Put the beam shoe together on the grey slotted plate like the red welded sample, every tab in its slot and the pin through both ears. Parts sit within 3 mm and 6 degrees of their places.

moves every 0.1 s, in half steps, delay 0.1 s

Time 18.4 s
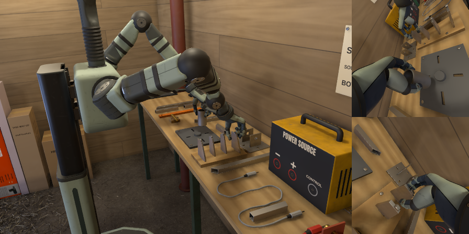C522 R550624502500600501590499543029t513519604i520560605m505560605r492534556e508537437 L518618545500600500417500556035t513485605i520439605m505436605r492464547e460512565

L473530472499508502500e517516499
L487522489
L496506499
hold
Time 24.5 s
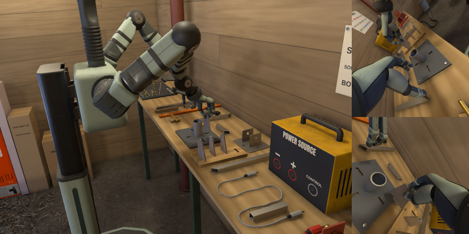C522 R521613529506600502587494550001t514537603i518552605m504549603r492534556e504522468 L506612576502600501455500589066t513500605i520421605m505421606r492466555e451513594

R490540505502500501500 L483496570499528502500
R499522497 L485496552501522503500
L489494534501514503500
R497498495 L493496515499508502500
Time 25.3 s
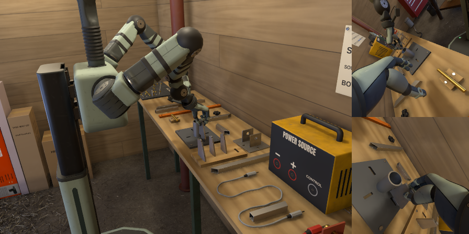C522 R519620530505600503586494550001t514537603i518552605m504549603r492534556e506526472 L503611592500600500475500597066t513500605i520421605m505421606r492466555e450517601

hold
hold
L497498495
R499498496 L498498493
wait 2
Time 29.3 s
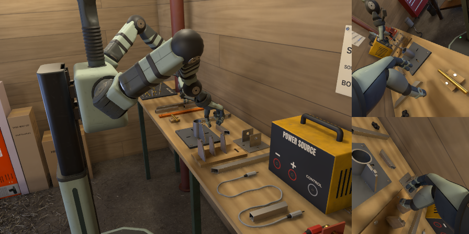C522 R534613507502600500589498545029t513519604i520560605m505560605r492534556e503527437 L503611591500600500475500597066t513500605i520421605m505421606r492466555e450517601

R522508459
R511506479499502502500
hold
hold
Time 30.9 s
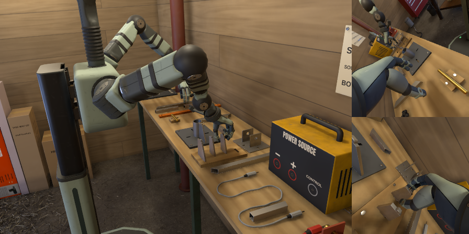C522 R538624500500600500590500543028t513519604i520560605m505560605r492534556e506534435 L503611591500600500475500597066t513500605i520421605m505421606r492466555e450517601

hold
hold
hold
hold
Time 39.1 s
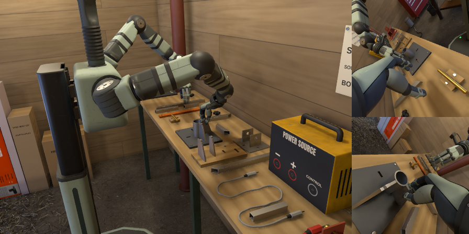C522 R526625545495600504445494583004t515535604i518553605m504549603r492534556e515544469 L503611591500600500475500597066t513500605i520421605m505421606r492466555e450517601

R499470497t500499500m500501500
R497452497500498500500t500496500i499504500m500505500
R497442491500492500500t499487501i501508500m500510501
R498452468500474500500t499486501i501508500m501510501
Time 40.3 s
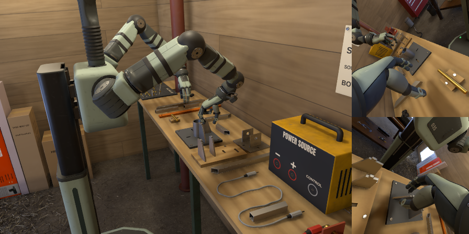C522 R527613514497600500400497509028t513519604i520560605m505560605r492534556e506527475 L503611591500600500475500597066t513500605i520421605m505421606r492466555e450517601

R501502429501440498500
R499502434501444498500
R498504442501452496500
R498502457501464498500e478496547
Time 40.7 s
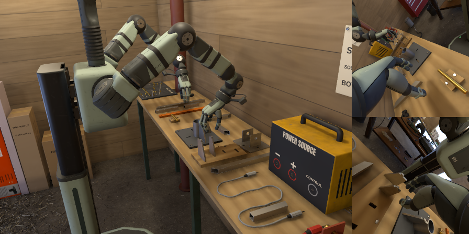C522 R528614500500600500405499467028t513519604i520560605m505560605r492534556e499522486 L503611591500600500475500597066t513500605i520421605m505421606r492466555e450517601

R499500470500476500500e485504537
R499500485500488500500e496506520
hold
R499500497
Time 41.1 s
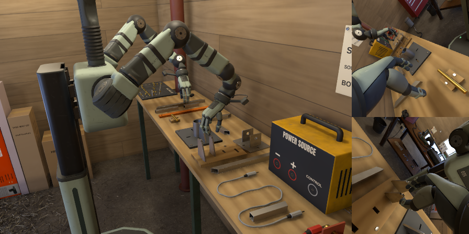C522 R528614496500600500410500457028t513519604i520560605m505560605r492534556e497522491 L503611591500600500475500597066t513500605i520421605m505421606r492466555e450517601

hold
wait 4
R497502497
hold
hold
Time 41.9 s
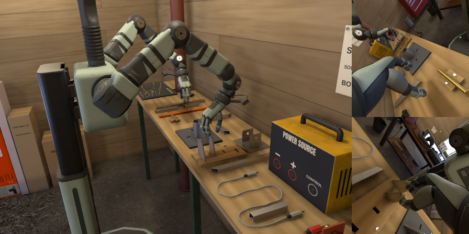C522 R528614496500600500410500457028t513519604i520560605m505560605r492534556e497522491 L503611591500600500475500597066t513500605i520421605m505421606r492466555e450517601

R498498499
hold
R498500499
R498512499
R498524499
R498530499e512528515
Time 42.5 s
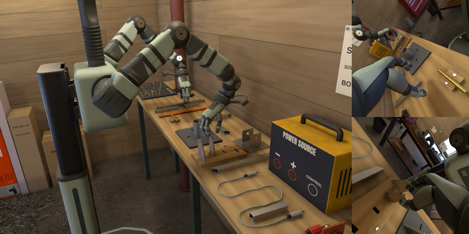C522 R528615496500600500410499457028t513519604i520560605m505560605r492534556e498522491 L503611591500600500475500597066t513500605i520421605m505421606r492466555e450517601

R499530497e511530516
R497526497
R497522497
R497512497
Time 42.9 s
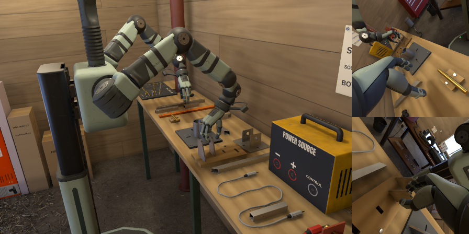C522 R528623496500600500410499457028t513519604i520560605m505560605r492534556e500528494 L503611591500600500475500597066t513500605i520421605m505421606r492466555e450517601

hold
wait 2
R498500499
Rt500506501i499497501m498497501
Rt500508500i499495499m498494499
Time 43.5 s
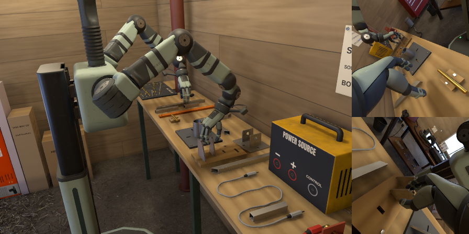C522 R528624497500600500410500457027t513520604i519559606m505559605r492534556e500528495 L503611591500600500475500597066t513500605i520421605m505421606r492466555e450517601

R499498497t500509500i499494499m498494499
Rt501510499i499493499m499494498
Rt501510498i500495499m500494498
Rt502511498i500494499m500494498
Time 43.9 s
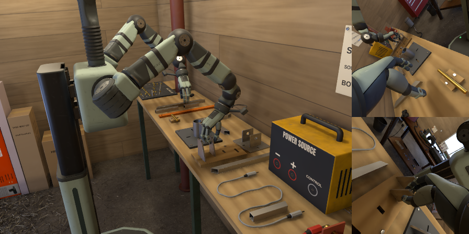C522 R528624496500600500410500457007t514532604i518552605m503552603r492534556e500528495 L503611591500600500475500597066t513500605i520421605m505421606r492466555e450517601

Ri500494498m500495498
Rt501509498m500495499
Rt501512496
Rt501514495
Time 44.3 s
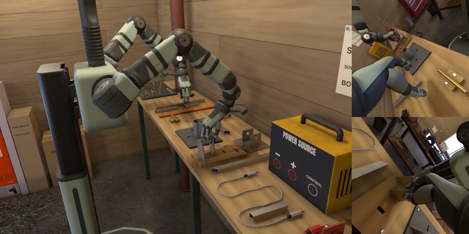C522 R528624496500600500410500457002t514535604i519550604m503548603r492534556e500528494 L503611591500600500475500597066t513500605i520421605m505421606r492466555e450517601

Rt500515493i499495498
Rt500516493i499494498
Rt500516492
R498490499
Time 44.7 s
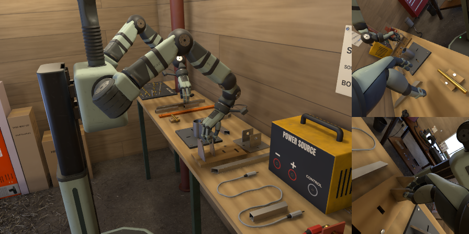C522 R528624496500600500410500457001t515537603i518552605m503549604r492534556e500528494 L503611591500600500475500597066t513500605i520421605m505421606r492466555e450517601

R498474499
R499452497
R499430497
R494410504501506498500
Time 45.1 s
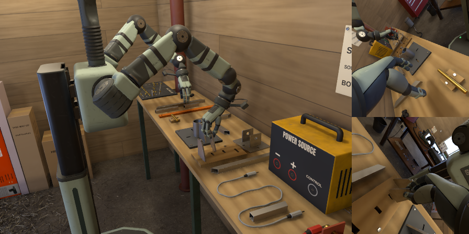C522 R528614497500600500410500457000t515538603i518553605m503550604r492534556e497523492 L503611591500600500475500597066t513500605i520421605m505421606r492466555e450517601

R489396513500516500500
R482416528499532502500
R474460546501552503500
R467490561501564503500
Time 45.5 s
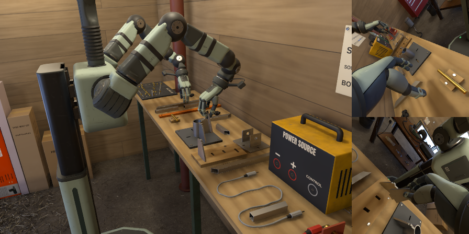C522 R525598502500600500403500474000t515538603i518553605m503550604r492534556e495515482 L502611591500600500475500597066t513500605i520421605m505421606r492466555e450517601

R466500564501568503500
R466502564501568503500
R464500564501568503500
R462500563501570503500
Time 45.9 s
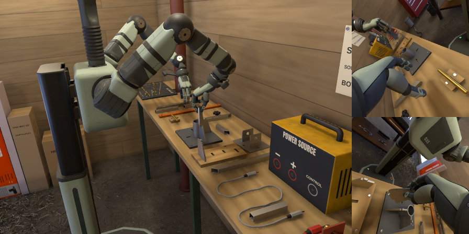C522 R517598518498600501405498532000t515538603i518553605m503550604r492534556e499516467 L503611591500600500475500597066t513500605i520421605m505421606r492466555e450517601

R465500562501568503500e506504464
R466502563503568503500
R466506563504566501500
R470522553502556501500
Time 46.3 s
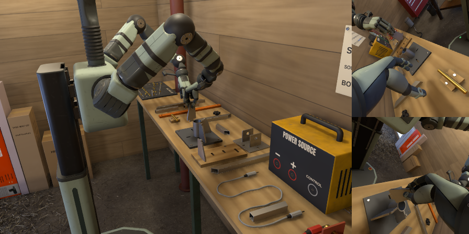C522 R509599532497600504434495575000t515538603i518553605m503550604r492534556e499515461 L503611591500600500475500597066t513500605i520421605m505421606r492466555e450517601

R477550537502540501500
R487568519502522501500
R494572506
R498560499
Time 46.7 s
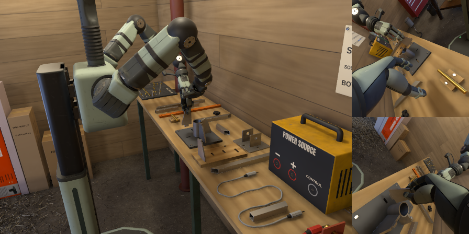C522 R506613538497600505450495586000t515538603i518553605m503550604r492534556e503520465 L503611591500600500475500597066t513500605i520421605m505421606r492466555e450517601

R499550497
R497534497501500498500
R497514497
hold
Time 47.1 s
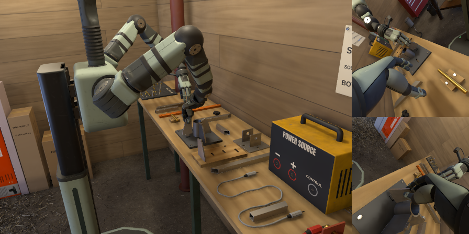C522 R506621538498600505450495586000t515538603i518553605m503550604r492534556e506524468 L503611591500600500475500597066t513500605i520421605m505421606r492466555e450517601

hold
hold
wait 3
R498496499
hold
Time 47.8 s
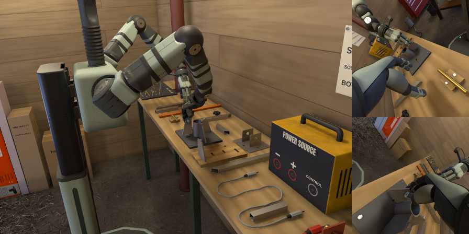C522 R506620538498600505450495586000t515538603i518553605m503550604r492534556e506524468 L503611591500600500475500597066t513500605i520421605m505421606r492466555e450517601

hold
hold
R500500500
R501502503501498498500
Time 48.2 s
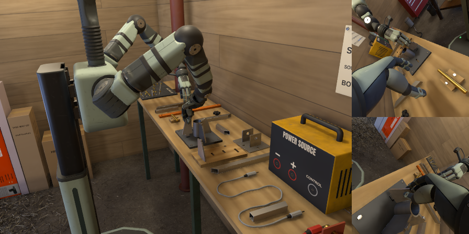C522 R506620538498600505450495586000t515538603i518553605m503550604r492534556e506524468 L503611591500600500475500597066t513500605i520421605m505421606r492466555e450517601

R503506505501496498500
R503506505501496498500
R501506503
R500508500501498498500
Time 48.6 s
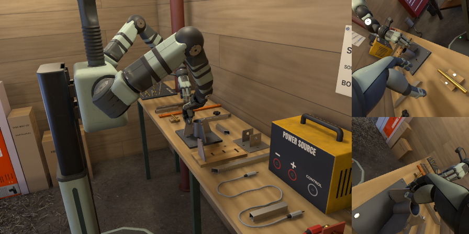C522 R507622539499600505448495585000t515538603i518553605m503550604r492534556e507526470 L503611591500600500475500597066t513500605i520421605m505421606r492466555e450517601

R499508496503498499500
R500506494506500502500
R501506492509502503500
R501506490511500504500
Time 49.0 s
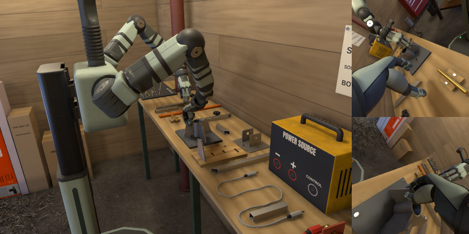C522 R507624539498600508447492585000t515538603i518553605m503550604r492534556e508528468 L503611591500600500475500597066t513500605i520421605m505421606r492466555e450517601

R501506492509500503500
R499508496
R499506497
hold
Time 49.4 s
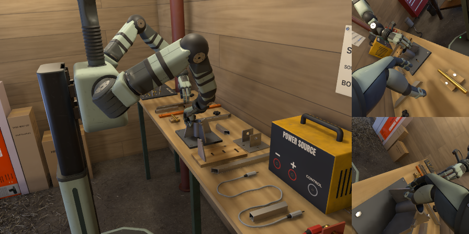C522 R508625538497599514448487584000t515539603i518553605m503550604r492534556e510530466 L503611591500600500475500597066t513500605i520421605m505421606r492466555e450517601

R498498499
hold
hold
hold
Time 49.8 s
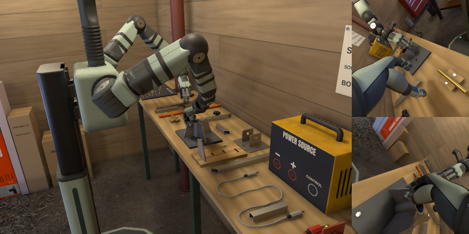C522 R508625538497599513448487584000t515539603i518553605m503550604r492534556e510530466 L503611591500600500475500597066t513500605i520421605m505421606r492466555e450517601

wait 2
Rt499501500i500495499m500497499
Rt499500500i500499500m500499500
Rt500500499i500501500m500501500
R499498497t500501499
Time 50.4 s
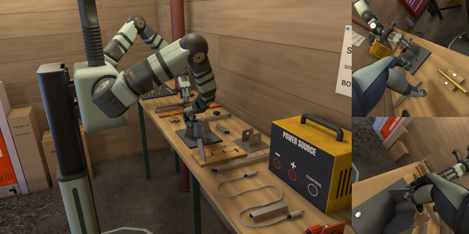C522 R508625538497599513448487584003t514536603i518554605m503551604r492534556e510530466 L503611591500600500475500597066t513500605i520421605m505421606r492466555e450517601

R499486497t500500499i500501500m500501500
R499470497i500501500m500501500
R497450497500498500500t500496500i499505500m499505500
R499438491498492499500t499485501i500509500m501509500
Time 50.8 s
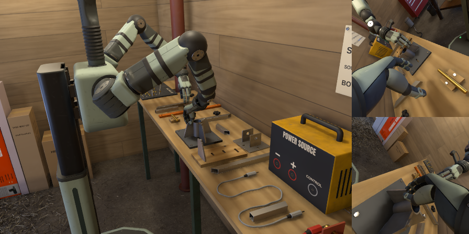C522 R508619538497599513447487584006t514536603i518556605m502553604r492534556e507526464 L503611591500600500475500597066t513500605i520421605m505421606r492466555e450517601

R504454468496472499500t499485502i501508500m502508501
R508476444496452499500t499488501i502504500
R511492434497442497500t499494501i501500500m502501501
R513500430495438496500i501498500m501499500
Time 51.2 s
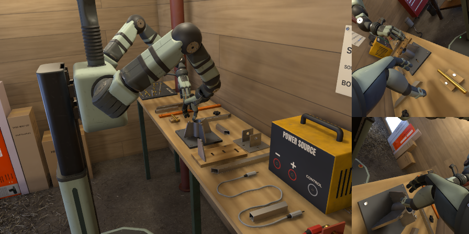C522 R510612528495599509424490564029t513521604i519563605m505561605r492534556e505522463 L503611591500600500475500597066t513500605i520421605m505421606r492466555e450517601

R510502432495438496500i500497500
R508502431495438496500
R508502431495438496500
R510504432497440495500
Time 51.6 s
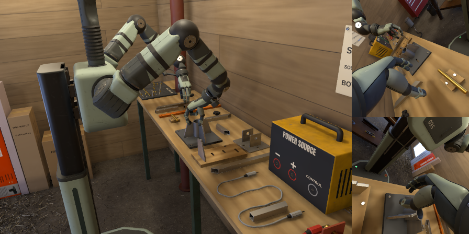C522 R512613512495600503402494521028t513519605i520560605m505560605r492534556e502519471 L503611591500600500475500597066t513500605i520421605m505421606r492466555e450517601

R511504430497438495500
R508502431497438495500
R506504437498444493500
R506502443500450494500
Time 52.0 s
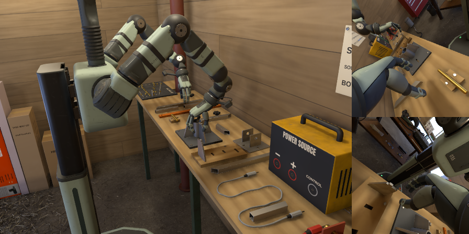C522 R515614498498600501403499476028t513519605i519560605m505560605r492534556e494515485 L503611591500600500475500597066t513500605i520421605m505421606r492466555e450517601

R506500458499462497500
R504500470501474498500
R501502484501488498500
hold
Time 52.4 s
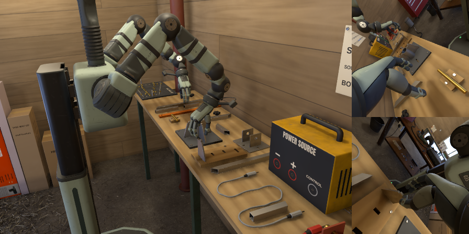C522 R516614491500600501410501457028t513519605i519560605m505560605r492534556e490515493 L503611591500600500475500597066t513500605i520421605m505421606r492466555e450517601

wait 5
R497500497
hold
hold
R498500499
hold
R499502497
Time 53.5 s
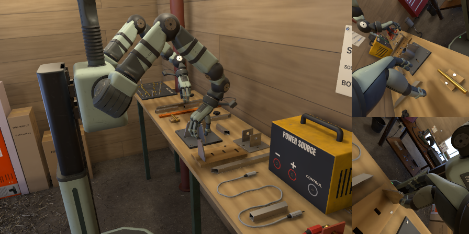C522 R516614491500600501410501457028t513519605i519560605m505560605r492534556e490515494 L503611591500600500475500597066t513500605i520421605m505421606r492466555e450517601

R499512497
R498524499
R498530499
R498530499
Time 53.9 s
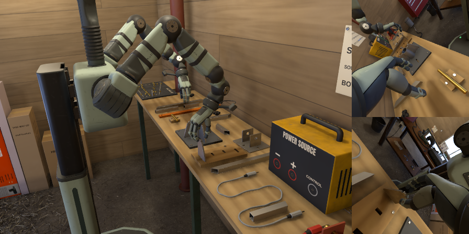C522 R516619491500600500410500457028t513519605i519560605m505560605r492534556e492518495 L503611591500600500475500597066t513500605i520421605m505421606r492466555e450517601

R498526499500500500500
R499522497
R497512497
hold
